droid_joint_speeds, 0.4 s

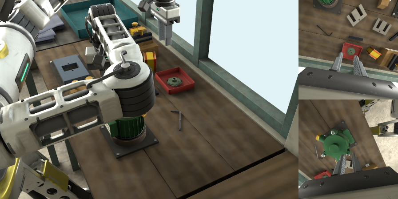R joints 96 -11 -85 92 -84 94 -168, 289 138 173, -1 0 -100, -100 -2 1, 20. L joints 123 53 -119 88 109 -89 49, 476 322 216, 0 0 -100, -32 95 0, 34. Torso joints 373. Base. Camera 326 -605 679, 8 79 -60, 99 -12 -3

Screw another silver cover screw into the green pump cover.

[-0.02, 0.00, -0.02, 0.01, -0.02, -0.02, -0.01, 0.84, 0.00, 0.00, 0.00, 0.00, 0.00, 0.00, 0.00, 0.69, 0.000, 0.000, 0.000, 0.000]
